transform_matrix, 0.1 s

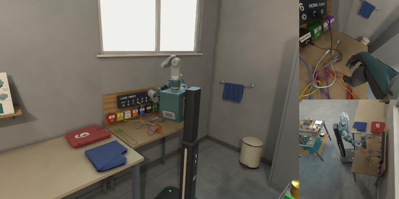R 405 -264 970, 23 -1 -97, -30 -95 -6, 29, tips 15 25 124, 24 68 125, 6 68 125, -10 40 66, -22 39 60. Base. Camera -601 1145 1556, 59 -76 -26, -79 -61 0
matrix: 0.928 -0.297 0.225 0.405 -0.302 -0.953 -0.014 -0.264 0.219 -0.055 -0.974 0.970; gripper: 0.029; thumb: 0.015 0.025 0.124; index: 0.024 0.068 0.125; middle: 0.006 0.068 0.125; ring: -0.010 0.040 0.066; little: -0.022 0.039 0.060
base: 0.000 0.000 0.000

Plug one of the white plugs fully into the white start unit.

matrix: 0.945 -0.265 0.192 0.377 -0.264 -0.964 -0.031 -0.296 0.193 -0.021 -0.981 0.944; thumb: 0.015 0.024 0.124; index: 0.023 0.069 0.125; ring: -0.010 0.041 0.065; little: -0.022 0.040 0.060
